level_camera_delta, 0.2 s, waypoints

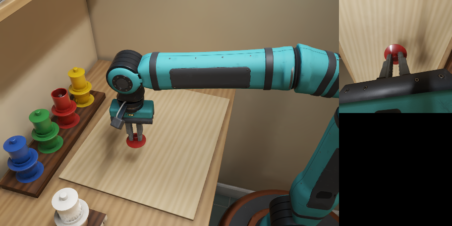R -99 646 586, 1 100 0, -100 1 7, 14. Camera 768, 0 69 73, 100 0 0

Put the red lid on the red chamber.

R443480536500500500494
